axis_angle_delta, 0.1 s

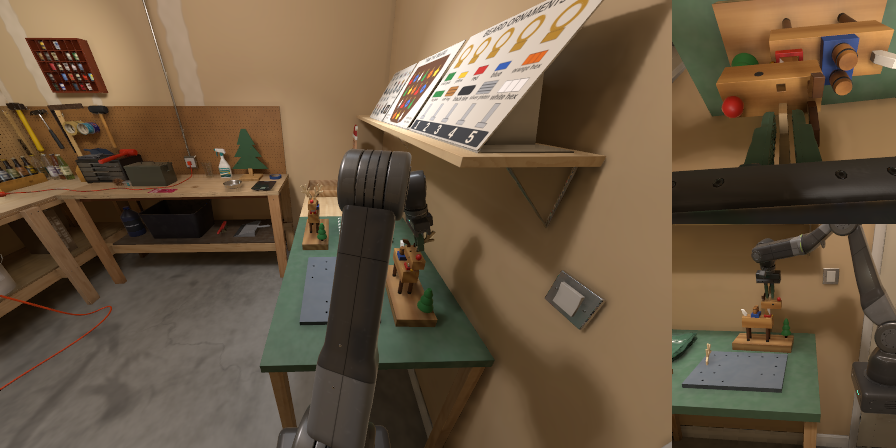R 559 -299 268, -1 -25 -97, 100 -3 0, 16. Base. Camera -77 -3 693, 88 -2 -47, -2 -100 0

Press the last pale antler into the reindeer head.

position: 0.0 0.0 0.0
